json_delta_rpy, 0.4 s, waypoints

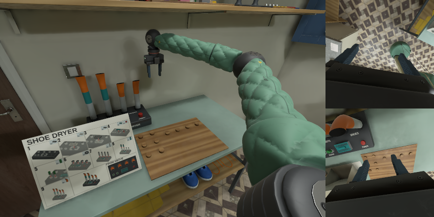R 863 -510 365, -1 0 -100, -16 -99 0, 61. L 527 692 540, 0 0 -100, 0 -100 0, 110. Base. Head -35 33. Camera 132 -52 668, 68 -49 -54, -58 -81 0

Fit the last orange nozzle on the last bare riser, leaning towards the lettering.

{"right": {"position": {"x": -23.8, "y": -16.0, "z": -1.4}, "rotation": {"roll": 0.0, "pitch": 0.4, "yaw": 0.0}}, "left": {"position": {"x": 0.2, "y": 0.0, "z": -0.1}, "rotation": {"roll": 0.1, "pitch": 0.0, "yaw": 0.0}}, "head": {"pan": 0.8, "tilt": 0.1}}
